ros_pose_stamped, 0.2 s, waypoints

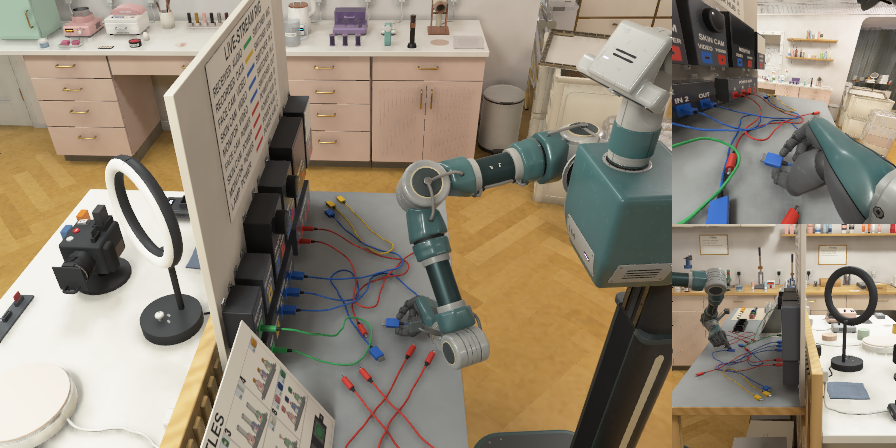R 436 -42 23, 54 -39 -75, -17 -92 36, 9, tips 15 30 124, 15 64 125, 6 43 74, -10 40 66, -22 39 60. Base. Camera 576 896 972, 0 -81 -58, -100 3 -3
pose: {position: {x: 0.4363, y: -0.0419, z: 0.0235}, orientation: {x: 0.934, y: -0.027, z: 0.295, w: 0.200}}
gripper: {position: 0.0092}
thumb: {thumb_x: 0.0149, thumb_y: 0.0295, thumb_z: 0.1242}
index: {index_x: 0.0152, index_y: 0.0640, index_z: 0.1249}
middle: {middle_x: 0.0065, middle_y: 0.0434, middle_z: 0.0741}
ring: {ring_x: -0.0097, ring_y: 0.0401, ring_z: 0.0659}
little: {little_x: -0.0216, little_y: 0.0387, little_z: 0.0596}
base: {forward: 0.0000, left: 0.0000, turn_left: 0.000}

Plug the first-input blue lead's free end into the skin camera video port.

pose: {position: {x: 0.4362, y: -0.0459, z: 0.0217}, orientation: {x: 0.934, y: -0.033, z: 0.295, w: 0.198}}
gripper: {position: 0.0087}
thumb: {thumb_x: 0.0147, thumb_y: 0.0295, thumb_z: 0.1241}
index: {index_x: 0.0150, index_y: 0.0639, index_z: 0.1249}
middle: {middle_x: 0.0063, middle_y: 0.0432, middle_z: 0.0739}
ring: {ring_x: -0.0098, ring_y: 0.0400, ring_z: 0.0659}
little: {little_x: -0.0214, little_y: 0.0387, little_z: 0.0595}
base: {forward: -0.0001, left: 0.0000, turn_left: 0.000}
